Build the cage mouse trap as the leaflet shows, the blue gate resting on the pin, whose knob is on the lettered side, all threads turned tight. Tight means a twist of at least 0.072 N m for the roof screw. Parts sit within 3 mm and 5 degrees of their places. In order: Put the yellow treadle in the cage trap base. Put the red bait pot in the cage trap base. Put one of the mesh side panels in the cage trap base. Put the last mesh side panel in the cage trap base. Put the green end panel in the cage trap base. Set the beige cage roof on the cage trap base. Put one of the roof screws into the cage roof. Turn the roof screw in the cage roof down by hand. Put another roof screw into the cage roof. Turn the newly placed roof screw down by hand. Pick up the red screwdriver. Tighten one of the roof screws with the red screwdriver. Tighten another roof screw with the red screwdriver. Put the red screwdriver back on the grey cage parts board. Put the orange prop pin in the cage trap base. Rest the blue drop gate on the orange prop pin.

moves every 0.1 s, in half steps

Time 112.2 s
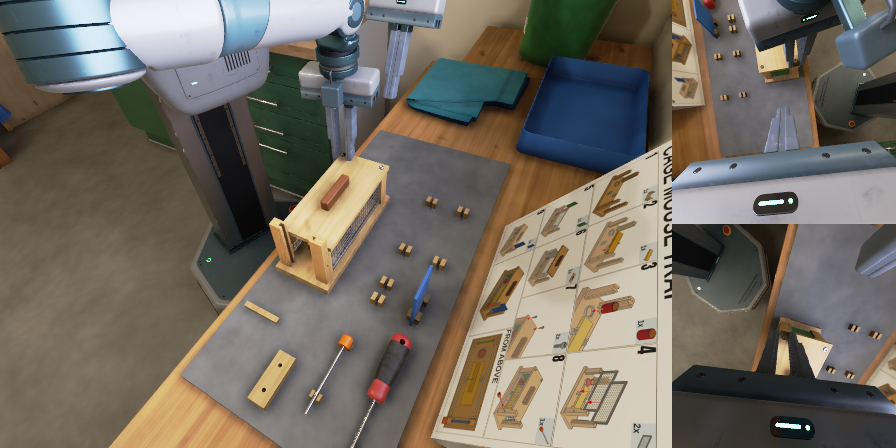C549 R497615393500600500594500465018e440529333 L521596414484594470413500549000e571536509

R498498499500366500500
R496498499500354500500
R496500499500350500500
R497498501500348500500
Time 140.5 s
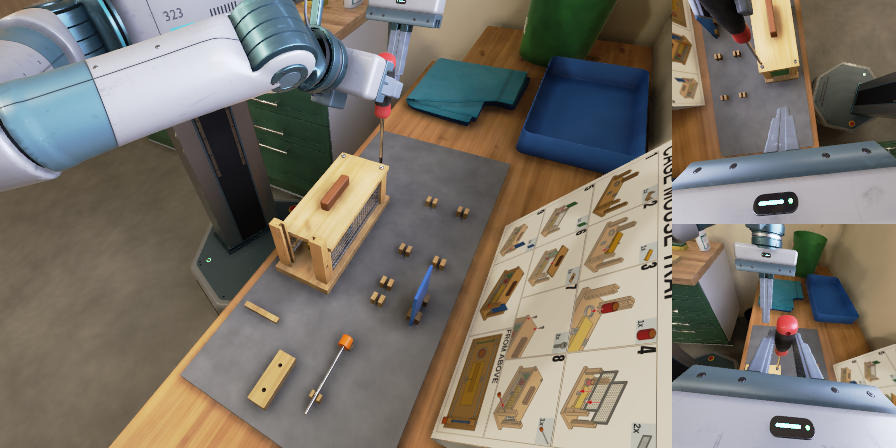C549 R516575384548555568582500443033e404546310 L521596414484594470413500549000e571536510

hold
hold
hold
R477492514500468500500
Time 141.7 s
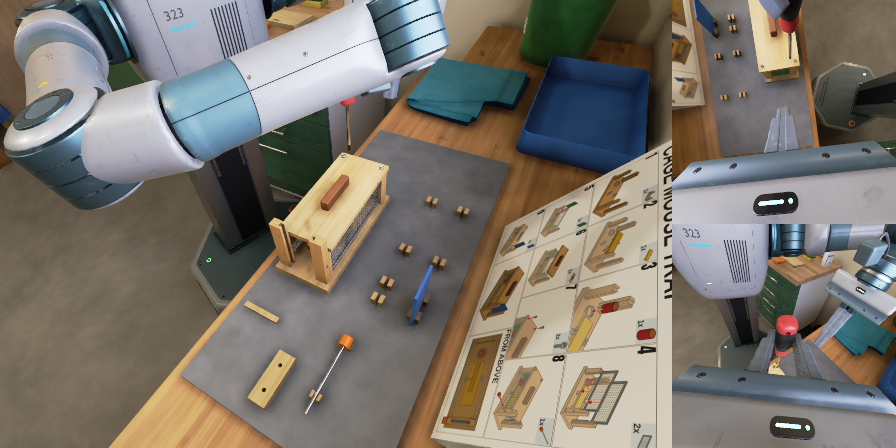C549 R499573393473555579594500533033e435554324 L521596414484594470413500549000e571536509

hold
R488500502
hold
hold
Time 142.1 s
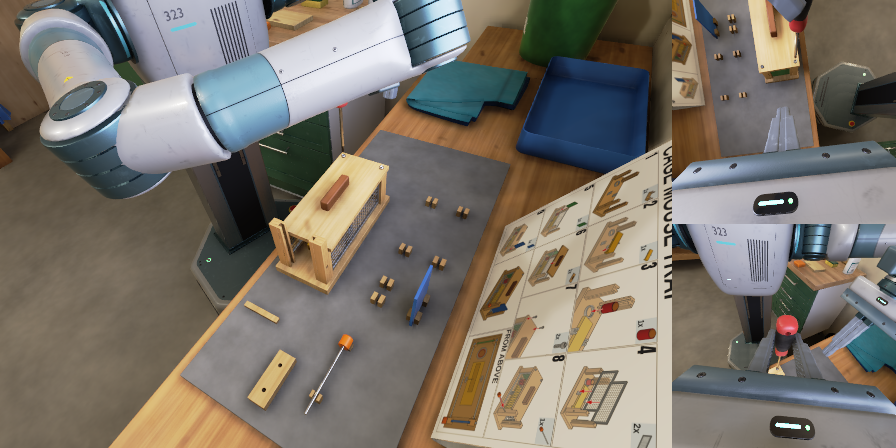C549 R496574393463555575590499545033e439554327 L521596414484594470413500549000e571535509

hold
hold
hold
R499506502502510501500
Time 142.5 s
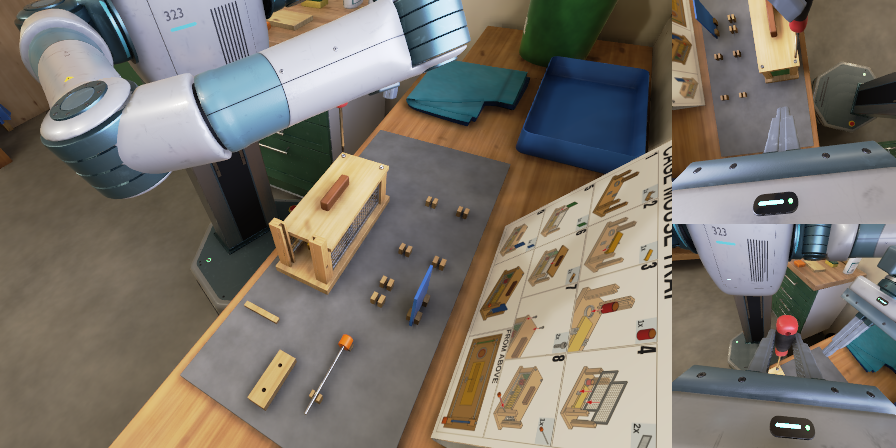C549 R497574393463555575590500544033e439554327 L521596414484594470413500549000e571536509

R499514502506518502500
R500520500
R498522499504512500500
R497514501503518499500
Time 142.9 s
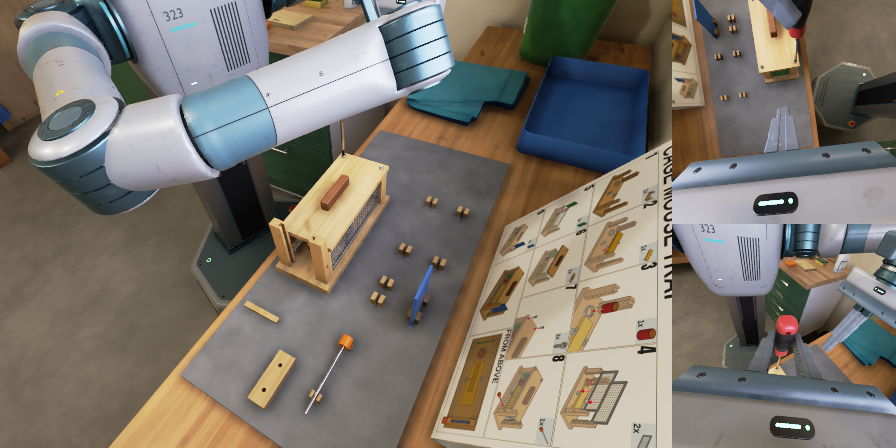C549 R497577393469552579593499537033e436557324 L521596414484594470413500549000e571536509

R499508504500528500500
R499508502500538500500
R499508502500542500500
R500508500500542500500
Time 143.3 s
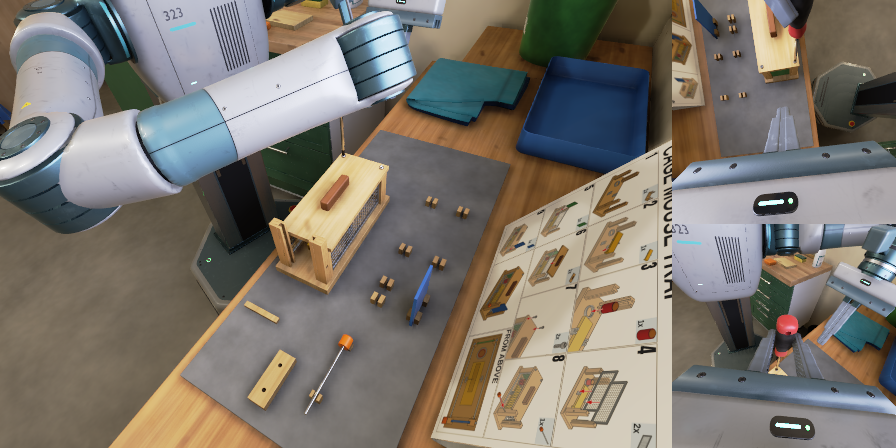C549 R497577394486551585599499517033e427558319 L521596414484594470413500549000e571536509

R500508500497542501500
R500508500497542501500
R500506500497544501500
R498506499497544501500
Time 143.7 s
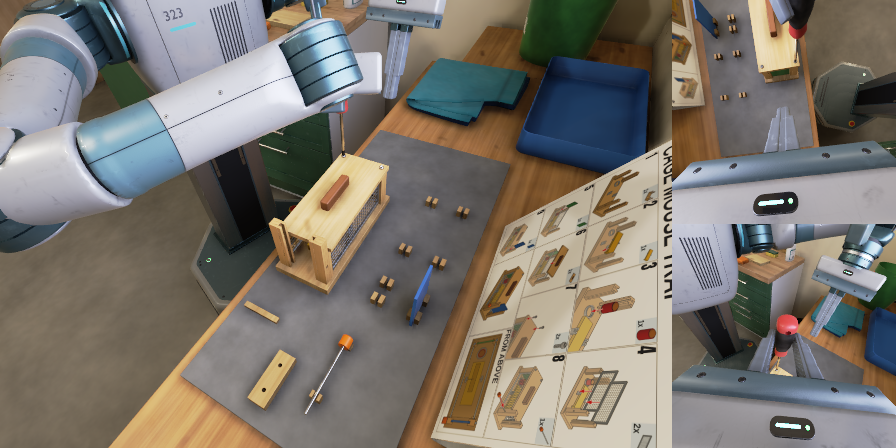C549 R498578394507551586600499493033e415558313 L521596414484594470413500549000e571536510

R498506499497544501500
R498506499497542501500
R498506499497542501500
R498506499497542501500
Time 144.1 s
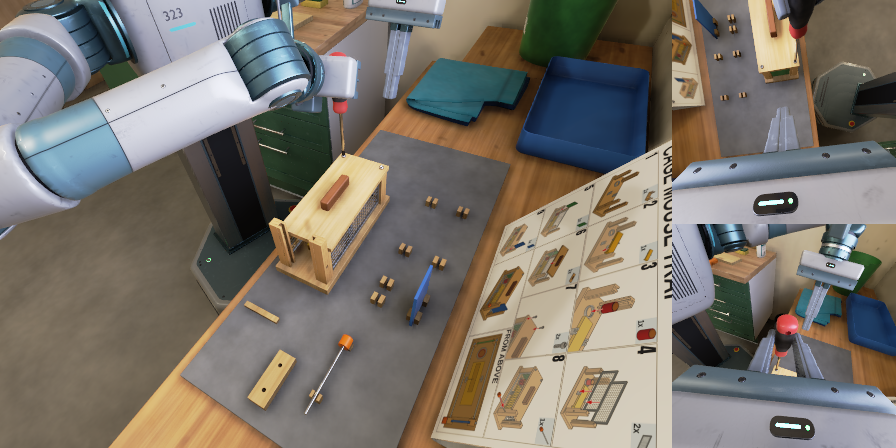C549 R498578394527551582595499470033e403556309 L521596414484594470413500549000e571536510

R500508500497544503500
R501508498497544503500
R501508498497544503500
R499508497497544501500
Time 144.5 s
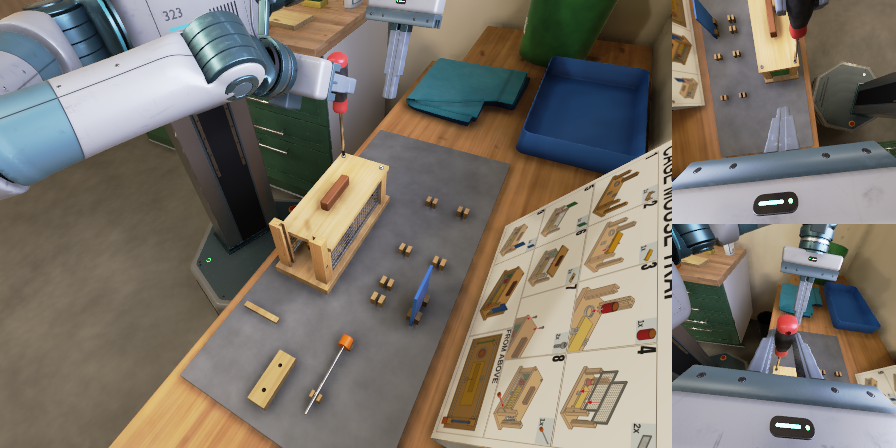C549 R498578394545552573585499448033e393550308 L521596414484594470413500549000e571536509

R498508499497542501500
R498506499497530501500
hold
R498504499499496504500
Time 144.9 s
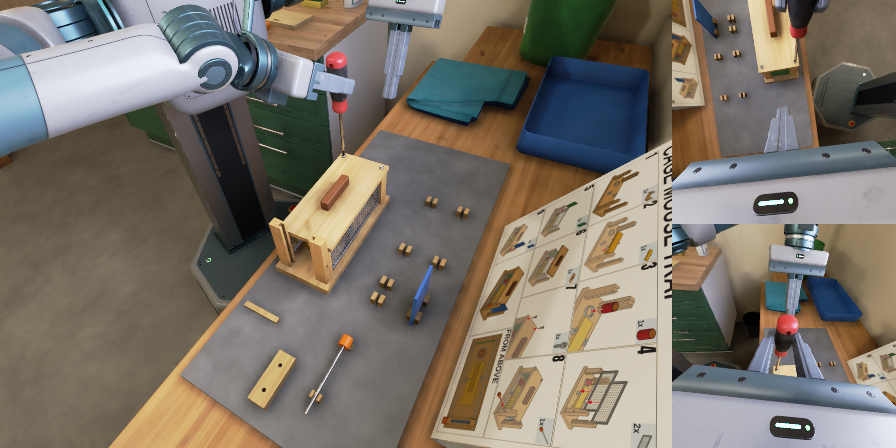C549 R498577394556552565576498436033e387541308 L521596414484594470413500549000e571536509

R498498499499482504500
R496488500499480502500
R495478502
R495476502
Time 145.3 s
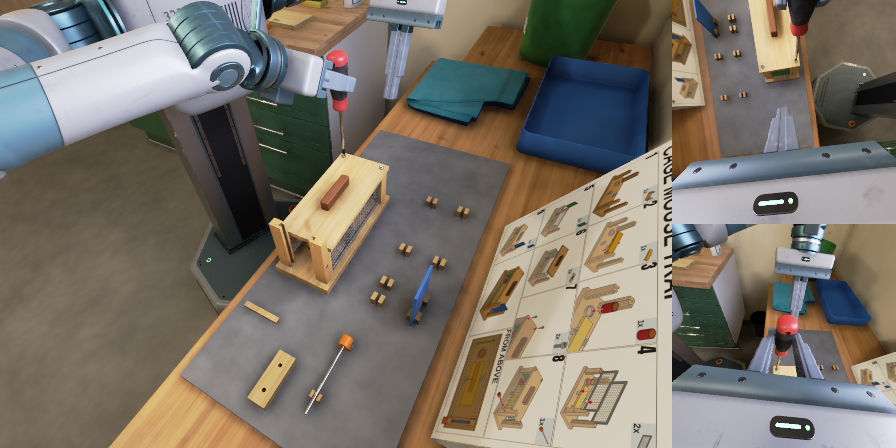C549 R498576393549552570582500442033e390545308 L521596414484594470413500549000e571536509

hold
hold
hold
hold
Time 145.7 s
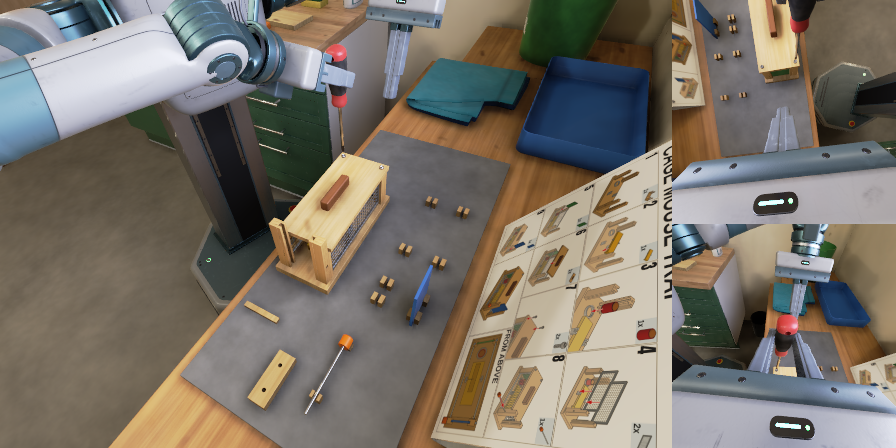C549 R498575394549552570582499443033e390544308 L521596414484594470413500549000e571536510

hold
R500480485494500504500
R503462465486500509500
R512458423470498520500
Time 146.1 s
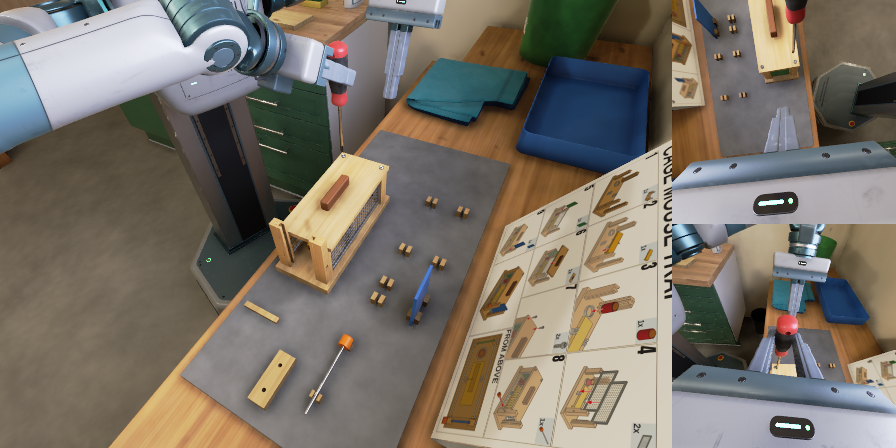C549 R499572390547557567582499443033e390542308 L521596414484594470413500549000e571536510

R516470384456496530500
R521492351444496538500
R522510332437496544500
R521530323433496544500
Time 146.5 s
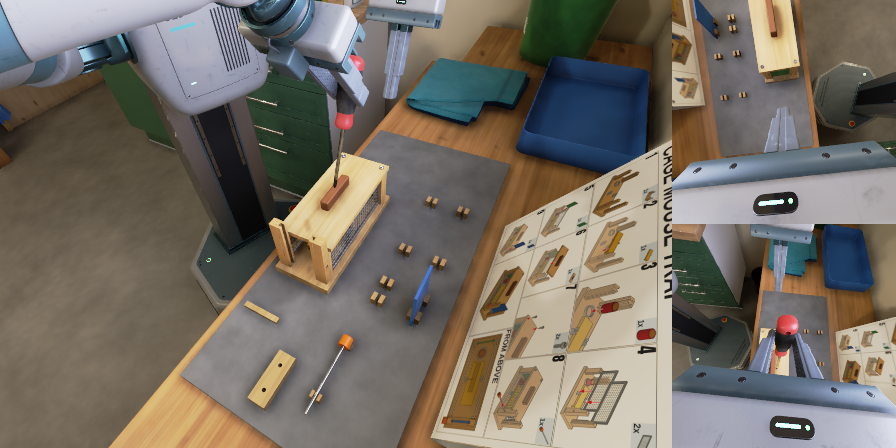C549 R503571367531582548584500446033e398527313 L521596414484594470413500549000e571536509

R522542321431496543500
R520556322432494542500
R518566326434496540500
R518576333435496539500
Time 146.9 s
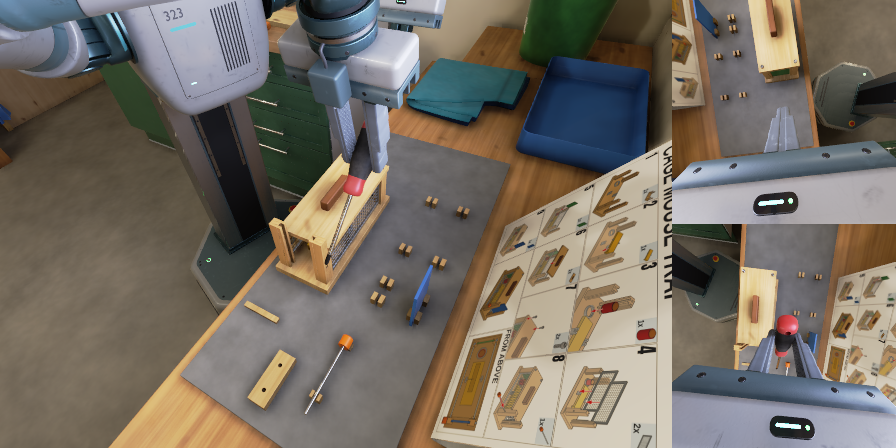C549 R507580339509598515586500448033e414518321 L521596414484594470413500549000e571536509

R518586337438496537500
R516596347439496534500
R515606355442496531500
R514620370448496529500
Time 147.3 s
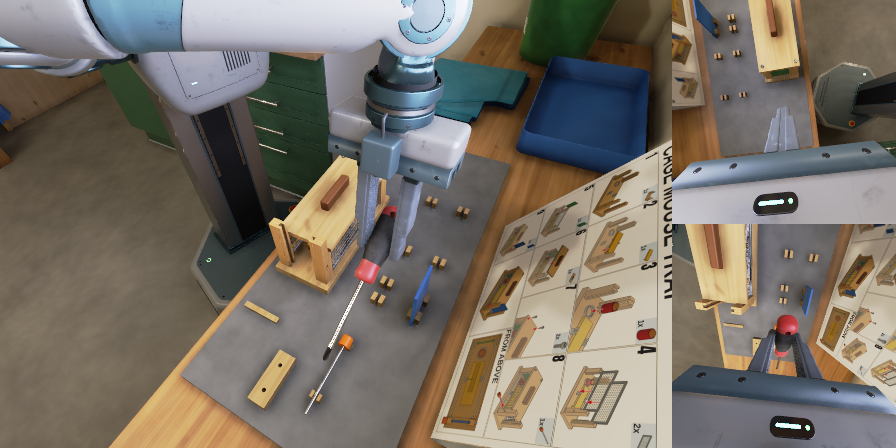C549 R510595314490598483587500450033e430521329 L521596414484594470413500549000e571536509

R512630384454494524500
R509642402461496521500
R508648421467496517500
R505650444476498512500
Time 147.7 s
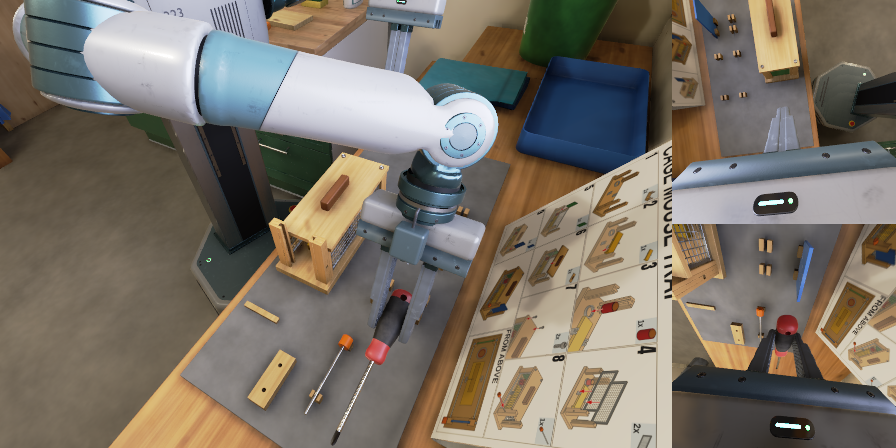C549 R512618298479591463587501451033e443534333 L521596414484594470413500549000e571535509

R502644462482496508500
R499618480
R497584490e522554511
R497544497498500499500e512534507
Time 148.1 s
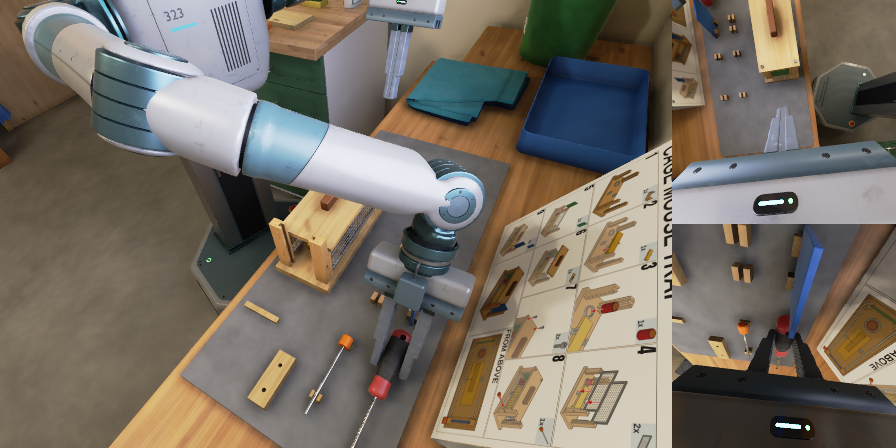C549 R513637295477588458588500453033e448548335 L521596414484594470413500549000e571535509

R497518501e510514508
Re506508507
hold
hold
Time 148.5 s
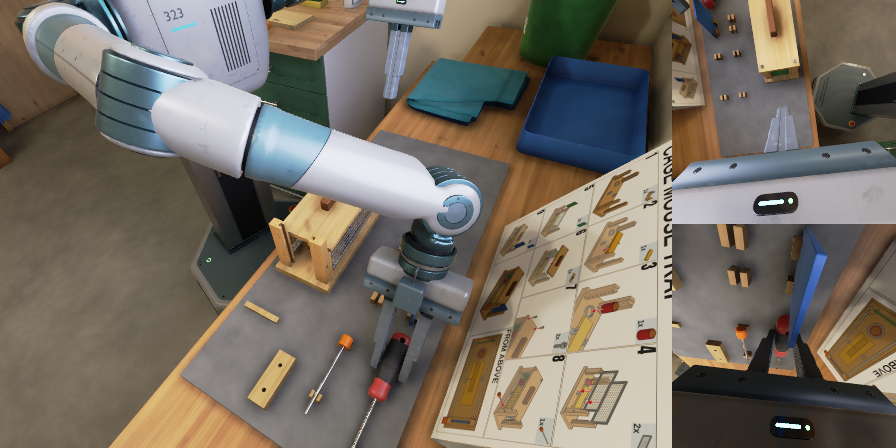C549 R513638295477588458588500452033e449549335 L521596414484594470413500549000e571536509

hold
R496498500500500500513
hold
hold
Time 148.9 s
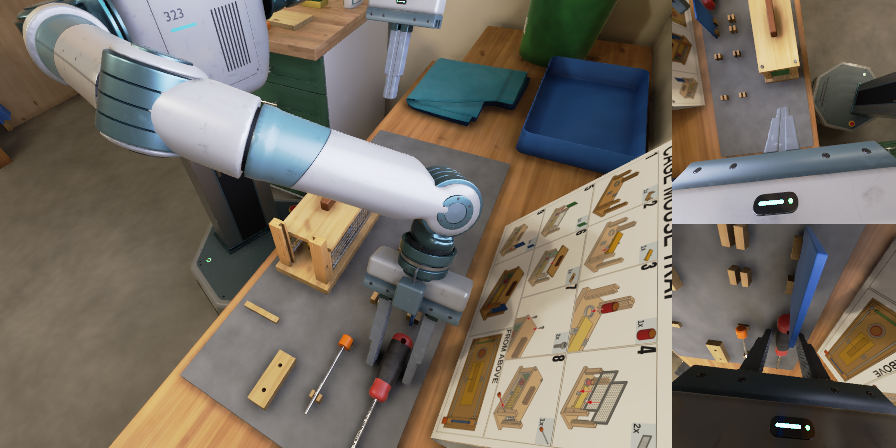C549 R513638295477588458588500452046e449549335 L521596414484594470413500549000e571536509

hold
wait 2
R497484501
R497462501
R494446504503500497500
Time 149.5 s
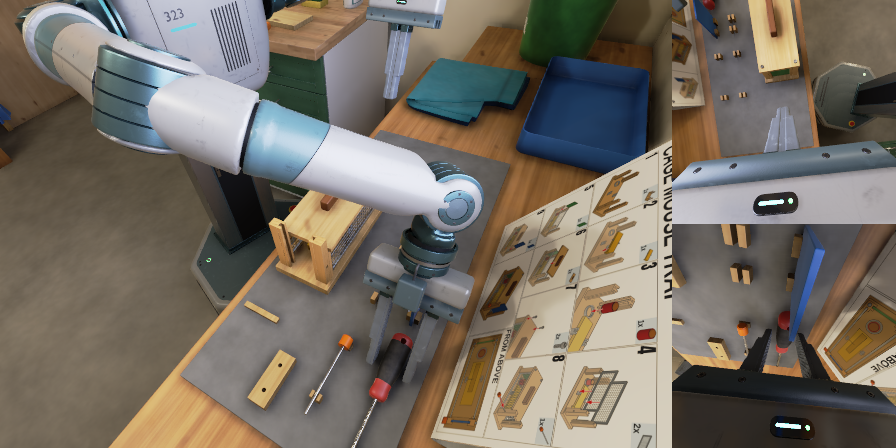C549 R513635295477588458588500452046e449548335 L521596414484594470413500549000e571536509

R485448511511500494500
R461464527530500484500
R435478549552502471500
R422490561564502465486
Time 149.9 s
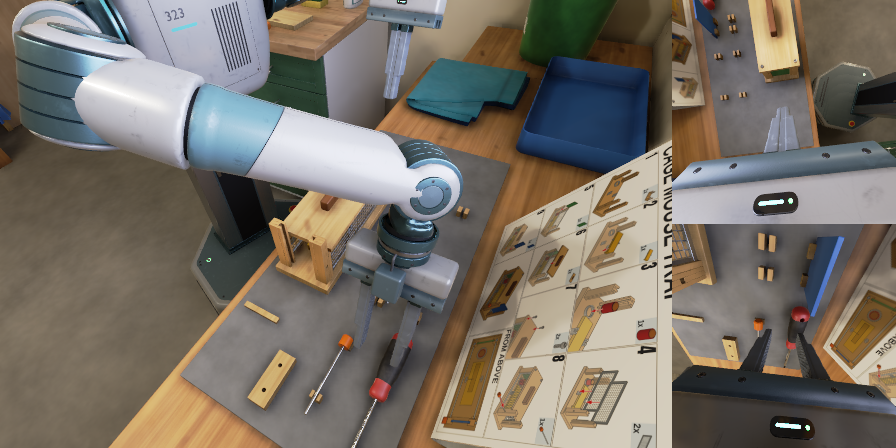C549 R507630300486595474588500452041e438541328 L521596414483594470413500549000e571536509

R424498560562504464500
R445502547547502474500
R469504529528502483500
hold
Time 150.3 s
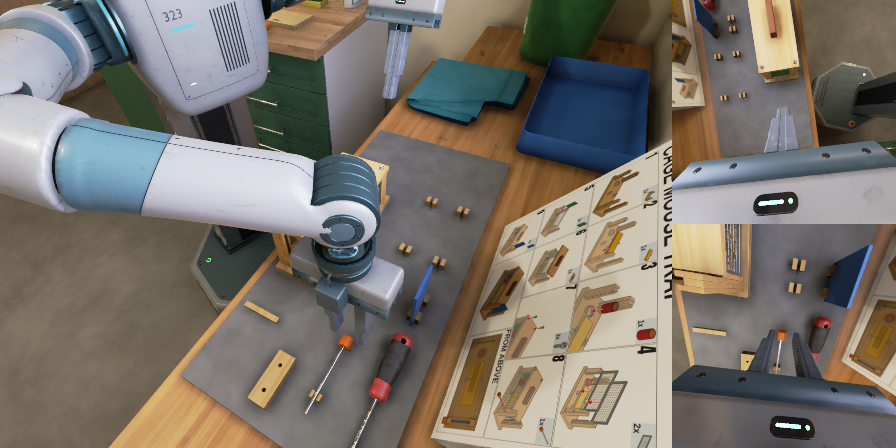C549 R499630306500600498587499451032e417541316 L521596414484594470413500549000e571536510

R495500507
hold
hold
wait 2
R496514499 L481502471
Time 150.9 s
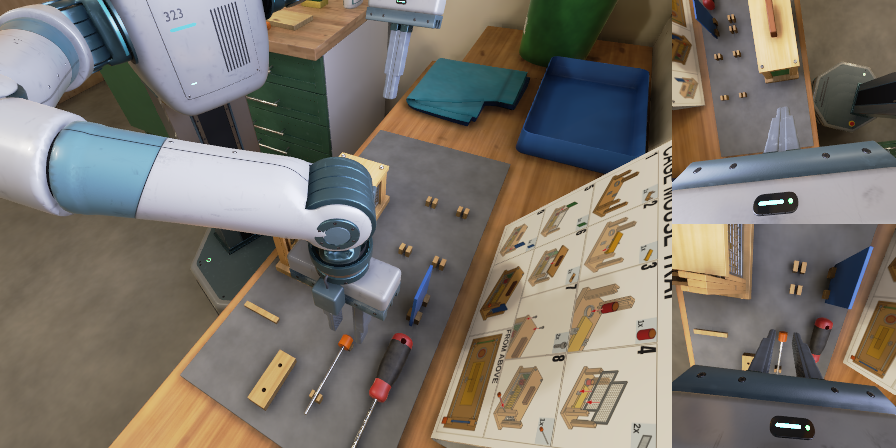C549 R498630307500600499587500451032e416542315 L521596414484594470413500549000e571536510

R494532498502500501500 L464508440
R494544498 L440514398e505468358
R494546498 L426520369e497466324
R496532500 L414522354e484468304
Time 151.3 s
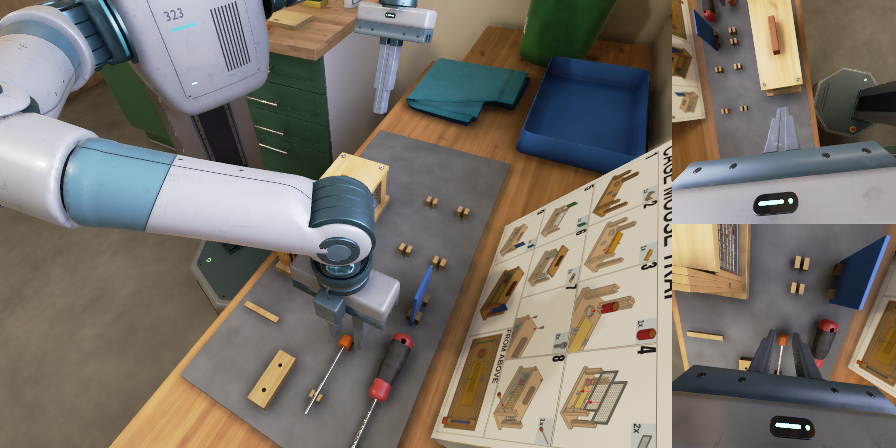C549 R498636307500600500587500451032e416546315 L514598401484594471413500549000e571531491

R496516500500500500468 L410524349e473478304
L410526349e459488307
L411526352e450498318
L420528367e447508341
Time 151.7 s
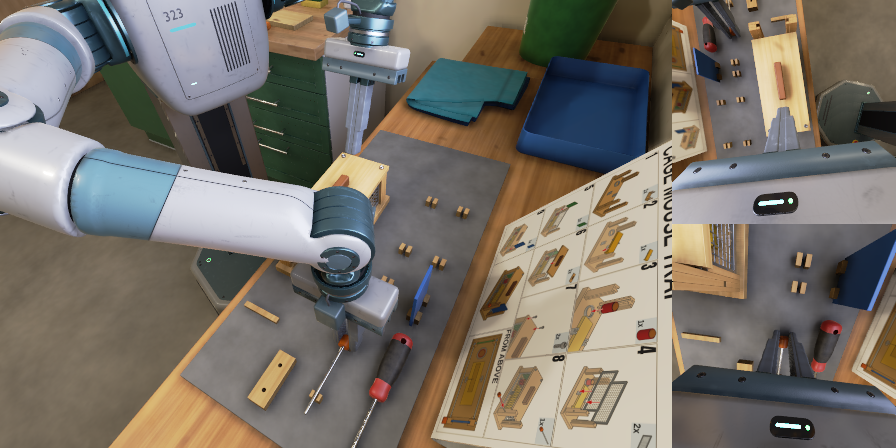C549 R498638306499600500587501451017e416547315 L500603376484594471413500549000e566528459

L433528387e454514374
L456528426e470518419
L477526461e486522455
L492526488e497520481
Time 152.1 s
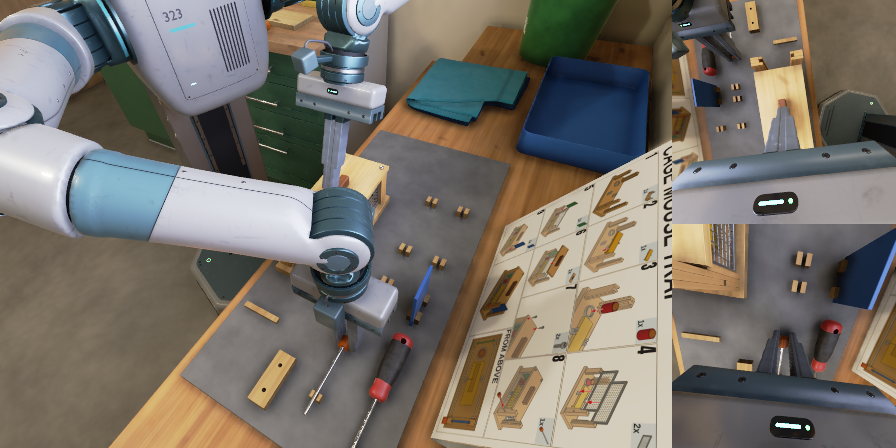C549 R498638306500600500587501451017e416547315 L492608361484594471413500549000e560530442

L498524499e503522493
L499518502e503514497
hold
hold
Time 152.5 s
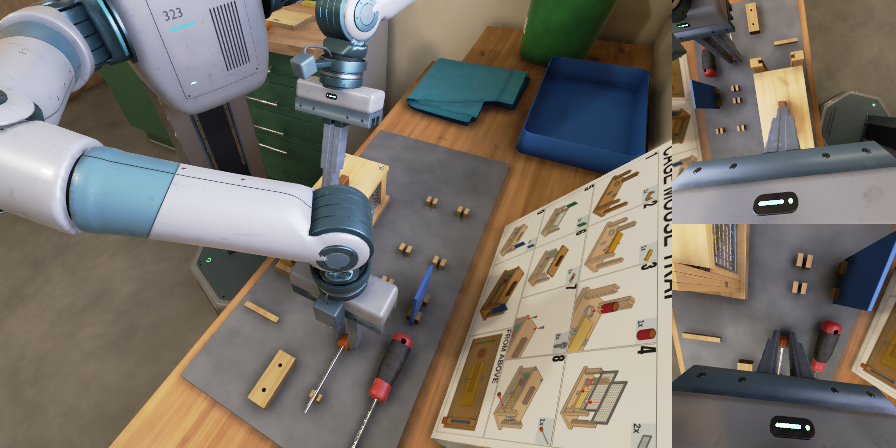C549 R498638307500600500587500451017e416547315 L491609361484594469413501549000e560531442

hold
hold
hold
R499486502
R495474502500498500500
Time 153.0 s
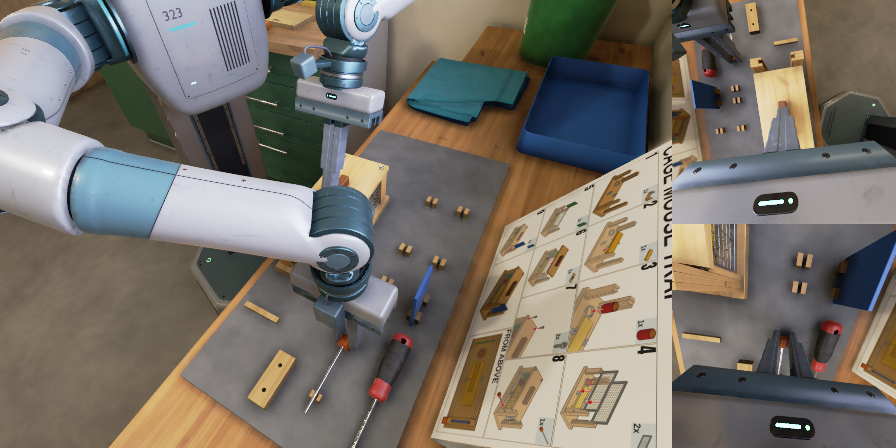C549 R498638307500600500587501451017e417547315 L491609361484594469413501549000e560531442

R475466509500486500500
R447468520500468500500
R408468536500444500500
R377466550500424500500
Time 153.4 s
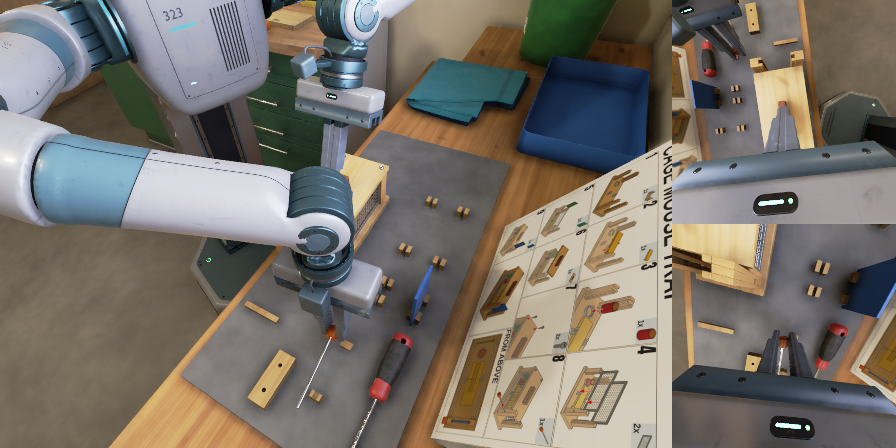C549 R491633309500600499593500464017e409543312 L491609361484594470413501549000e560531442

R355468565502412501500
R348468573502406501500e359474480
R347472581501402503500e363476488
R350474589501402503500e369480495
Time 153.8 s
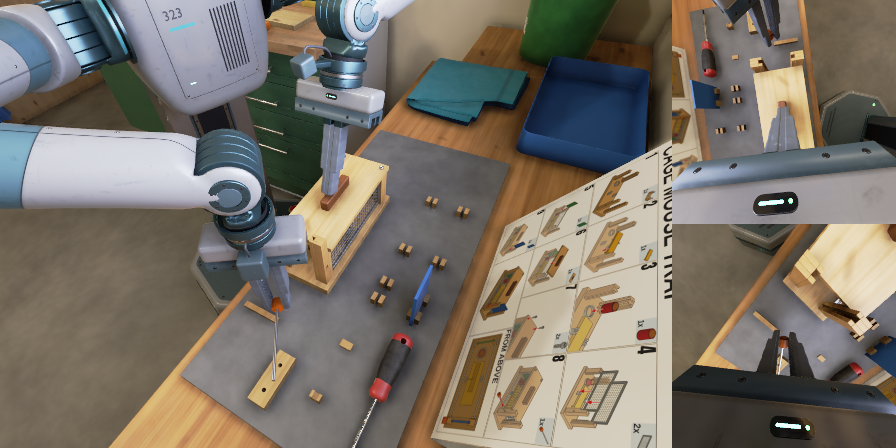C549 R467628320501600499599499514017e386538308 L491609361484594470413501549000e560531442

R355478597501400503500e382490500
R362482606501402503500e393492504
R379486619501406503500
R397494633501412503500
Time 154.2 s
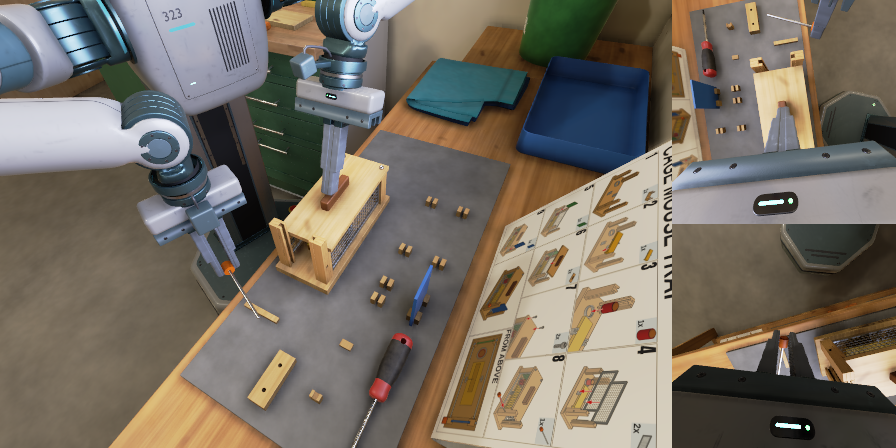C549 R445625336501600499577500564017e367536309 L491609361484594470413501549000e560531442

R436502638501428503500
R471510633503448503500
R503512600503468503500e578496495
R518510563e570494498
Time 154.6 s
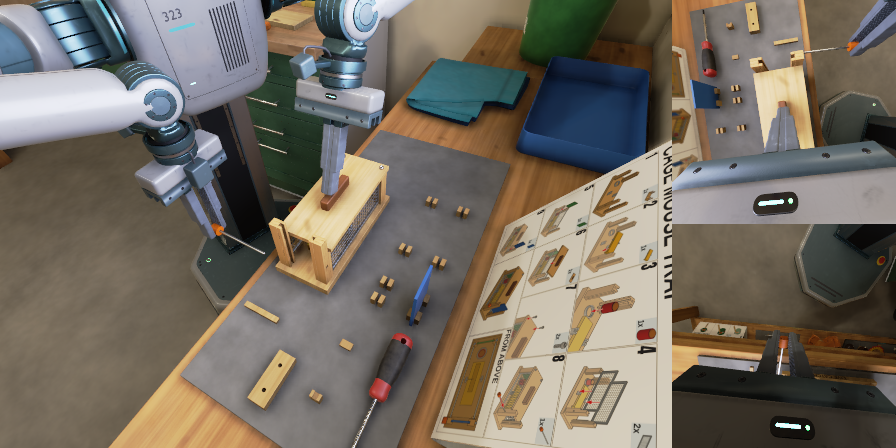C549 R437626357500600499551501586017e372536308 L491609361484594470413501549000e560531442

R518506531
hold
R503500503501500498500
hold
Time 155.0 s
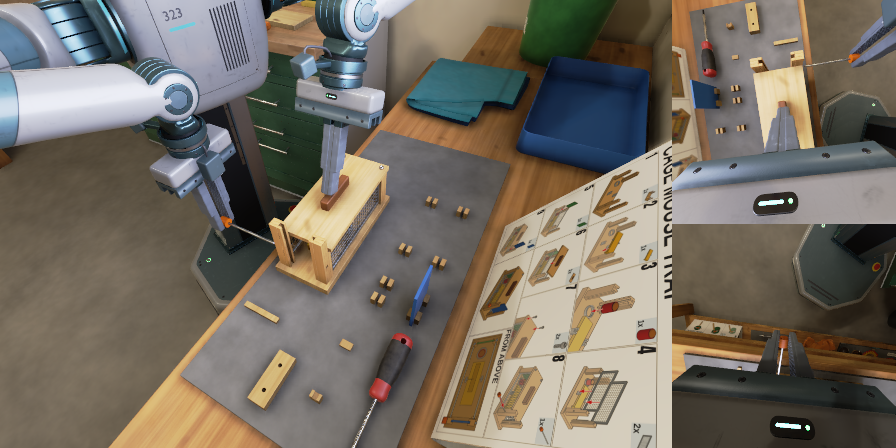C549 R439627361500600500549500587017e377535309 L491609361484594470413501549000e560531442

hold
hold
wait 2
R503500499
hold
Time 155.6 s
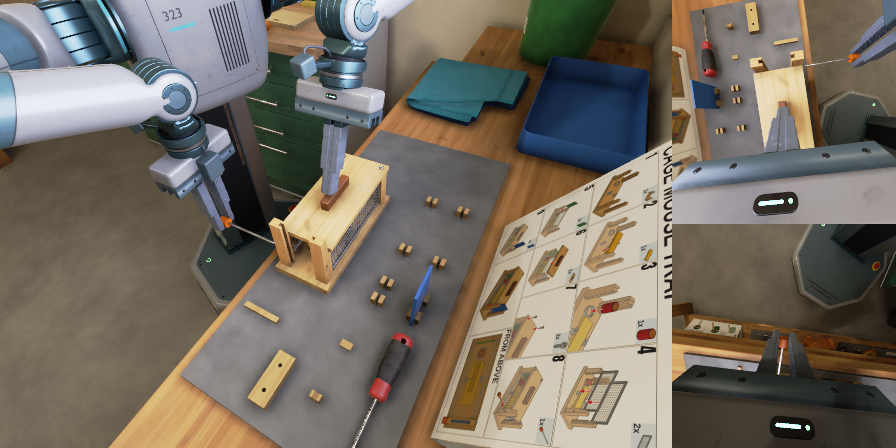C549 R439627360500600500549500587017e377535308 L491609360484594470413501549000e560531442

hold
R502500501
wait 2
R507500499
R515498495
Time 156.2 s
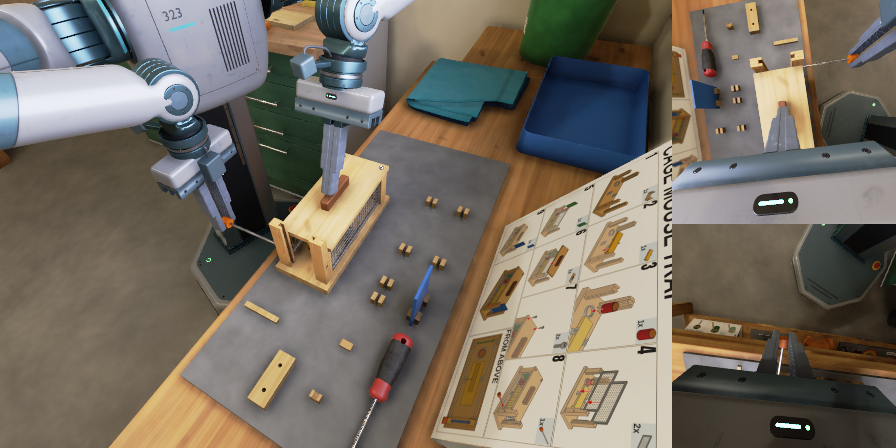C549 R440627360500600500549500587017e377535308 L491609360484594470413501549000e560531442

R523498490
R524498488
R519500490
hold
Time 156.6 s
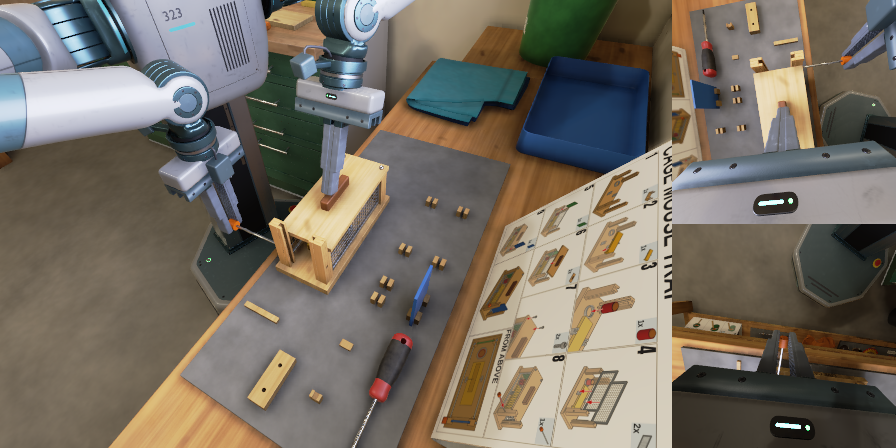C549 R444627359500600500549500587017e380535309 L491609360484594470413501549000e560531442

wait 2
R500498500
hold
R510498496
R528498485
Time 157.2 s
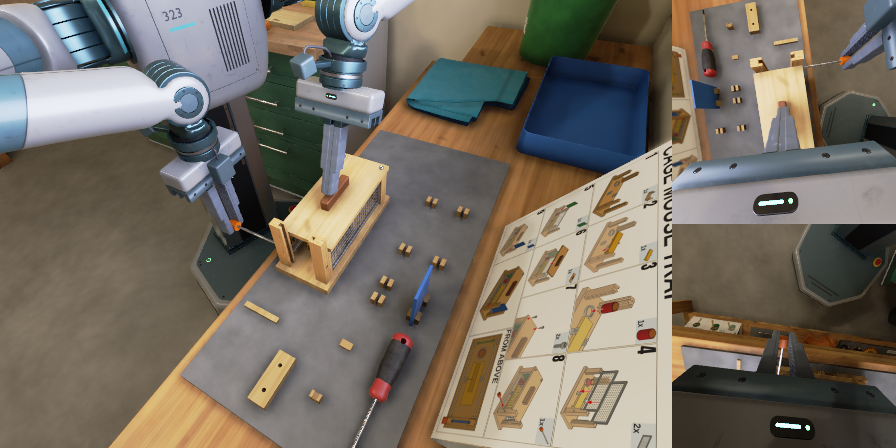C549 R445627358500600500549500587017e380535309 L491609360484594470413501549000e560531442

R547500474
R558500467e537496504
R561500466500502500500e538500502
R558498467e539498505
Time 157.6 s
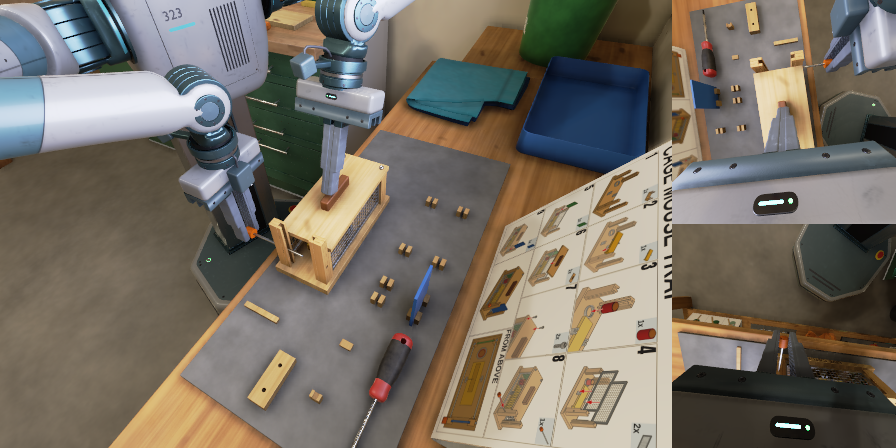C549 R454627353500600500549500587017e385535309 L491609360484594470413501549000e560531442

R553498470
R545498473498500499500
R539500477
R539500479
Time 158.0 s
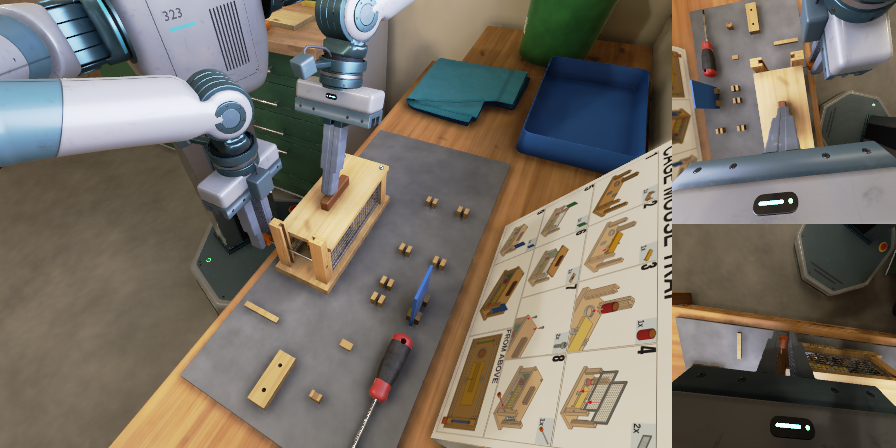C549 R461627349500600500549500587017e390535309 L491609360484594470413501549000e560531442

R533500483
hold
R510500496
R503498499
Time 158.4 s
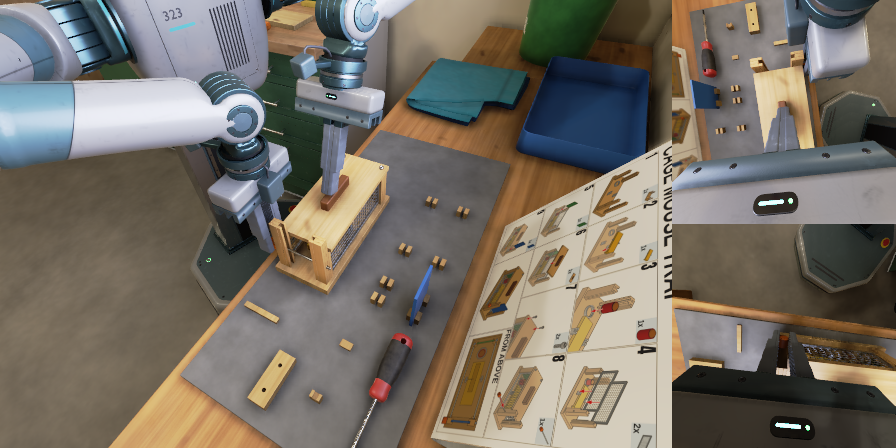C549 R465627347500600499549501587017e393536310 L491609360484594470413501549000e560531442

hold
hold
R500500500500500500510
hold
hold
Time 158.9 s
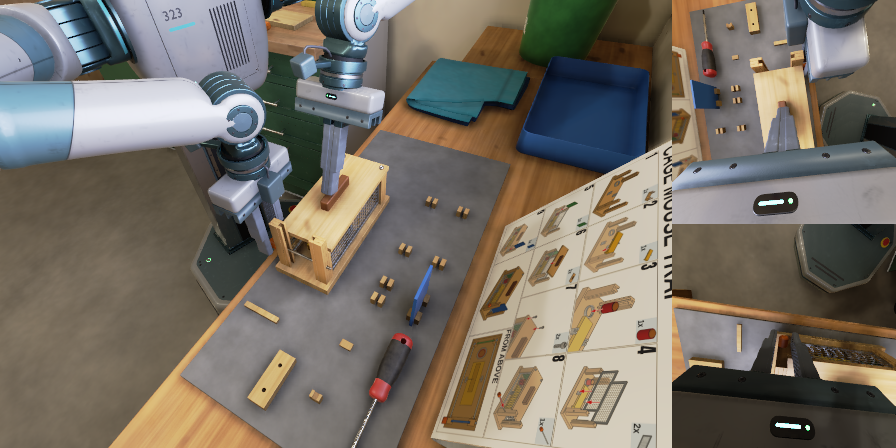C549 R465627347500600499549501587027e393536310 L491609360484594470413501549000e560531442

hold
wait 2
R499480502
R499446502
R499408493 L501508503502500501522
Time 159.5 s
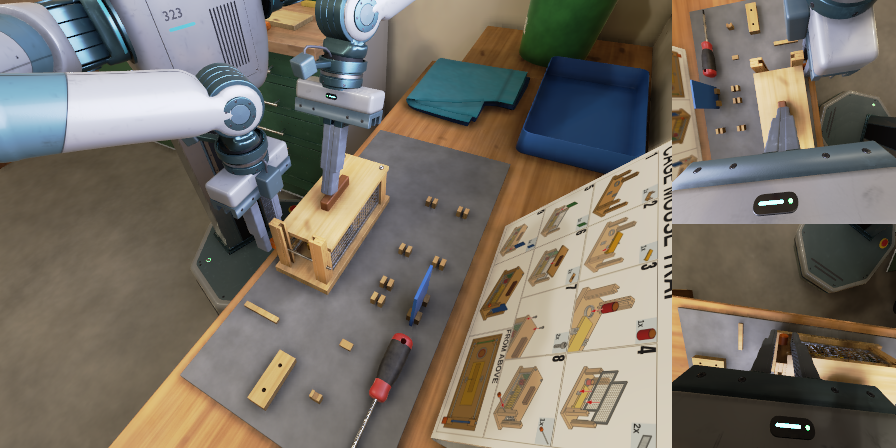C549 R465622347500600499549501587027e392535310 L491609360484594470413501549000e560531442

R494378478e466434514 L502488501
R486376449 L510476491504500500500
R476390415 L525466471505500498500
R466422381 L548474444512500492500
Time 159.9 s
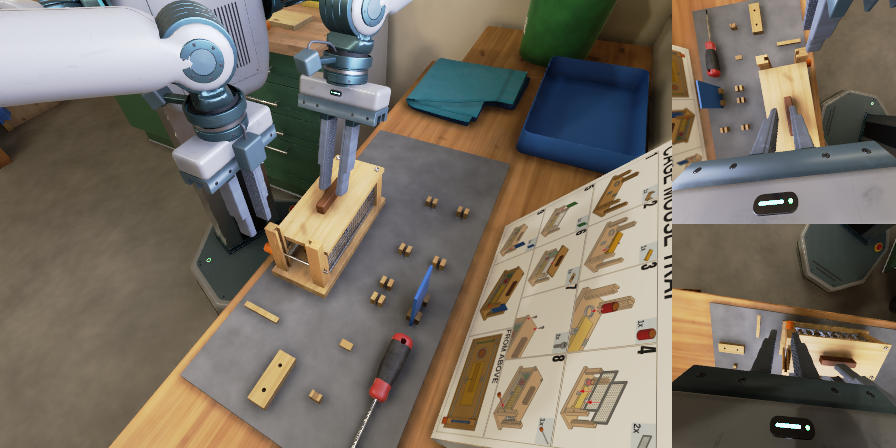C549 R463603337500600500549500587027e384525312 L494606358484595472413500549022e559529441

R460460353 L574492413518500488500
R459496335 L596510390523500486500
R457520328e446538489 L607520377526500484500e435522399
R460534348e461536491 L608524382526500484500
